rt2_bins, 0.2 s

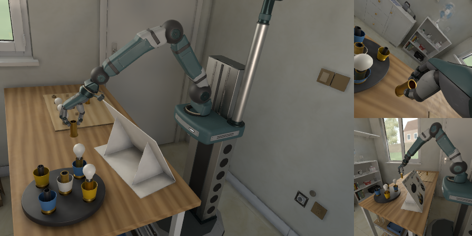R 655 -86 208, -1 0 -100, 99 -16 -1, 22, tips 15 27 124, 21 64 125, 5 64 125. Base. Camera 878 967 796, -53 -73 -44, -84 52 14

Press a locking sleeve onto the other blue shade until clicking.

0 152 167 132 127 127 145 236 128 128 128 128 128 128 128 128 128 128 128 128
